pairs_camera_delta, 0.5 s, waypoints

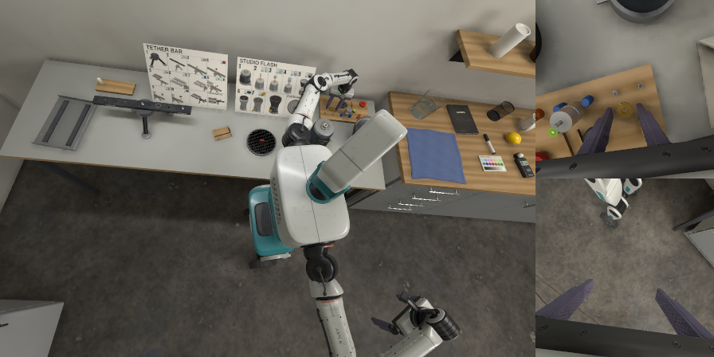R 457 497 911, -12 35 93, 83 -48 29, 128. L 401 -442 1495, -12 35 93, -98 -21 -5, 49. Base. Camera 1218, 12 -35 -93

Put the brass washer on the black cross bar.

L: position x=+0 y=+2 z=+4 rotation rx=+0.1 ry=+0.1 rz=+0.1 grip=-21
